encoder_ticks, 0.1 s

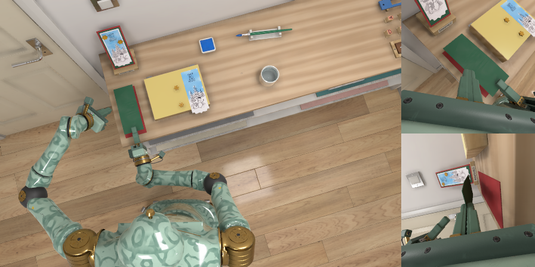R joints 49 -5 -94 76 -26 -85 -146, 507 149 54, 96 27 -2, -2 -1 -100, 1. L joints 55 51 -40 105 -136 84 -26, 571 238 144, 46 -40 -80, -65 -76 0, 0. Torso joints 305. Base. Camera 251 -137 1471, 16 0 -99, -2 -100 -1
2604,1991,981,2910,1750,1084,388,1,2669,2627,1588,3240,505,2999,1751,0,305,0,0,2048

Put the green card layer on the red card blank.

2597,1982,981,2890,1768,1100,380,0,2668,2627,1588,3239,505,2998,1751,0,305,0,0,2048
